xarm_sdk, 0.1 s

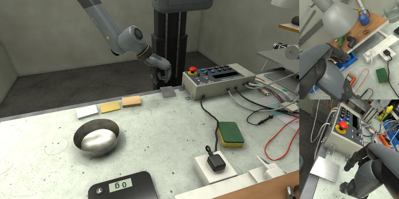R 360 -218 91, -3 3 -100, 30 95 2, 15, tips 17 25 124, 25 68 125, 6 44 75, -13 41 67. L 530 -33 438, 0 0 -100, -100 0 0, 96, tips 17 13 122, 29 -106 123, 6 -107 125, -18 -107 121. Camera 1016 -446 488, -79 21 -58, 28 96 -3
right.set_servo_cartesian([360.4, -218.4, 91.0, 179.0, -2.1, 162.8])
right.set_gripper_position(131)
right.move_thumb(17.0, 24.8, 123.6)
right.move_index(25.4, 68.1, 125.2)
right.move_middle(5.6, 44.0, 74.8)
right.move_ring(-13.1, 40.6, 66.6)
left.set_servo_cartesian([530.3, -33.0, 438.3, 180.0, 0.0, -90.0])
left.set_gripper_position(850)
left.move_thumb(16.8, 12.6, 122.0)
left.move_index(29.1, -106.0, 123.5)
left.move_middle(5.6, -106.9, 124.6)
left.move_ring(-18.0, -107.0, 121.0)

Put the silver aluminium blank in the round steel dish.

right.set_servo_cartesian([350.8, -203.2, 82.9, 179.0, -2.1, 163.8])
right.set_gripper_position(343)
right.move_thumb(17.0, 6.8, 123.6)
right.move_index(27.4, 86.1, 125.2)
right.move_middle(5.6, 44.1, 75.0)
right.move_ring(-13.5, 40.5, 66.7)
left.set_servo_cartesian([530.5, -32.5, 438.2, 180.0, 0.0, -90.0])
